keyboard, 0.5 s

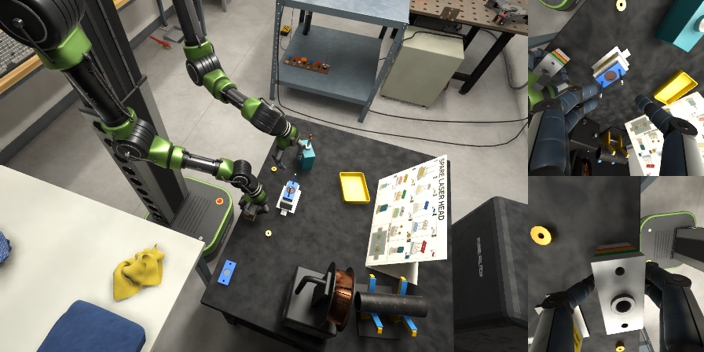R -8 1008 512, -11 99 3, -93 -11 35, 33, tips 0 -24 144, 12 26 146, -12 26 146. L 128 826 626, 18 97 -17, 88 -8 47, 52, tips 0 36 146, 12 -34 146, -12 -34 147. Base. Camera 1054, 3 83 56, 100 -4 0

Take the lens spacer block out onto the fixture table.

R> f6 x15 L> d13 f30 s29 i10 e33 j6 x1
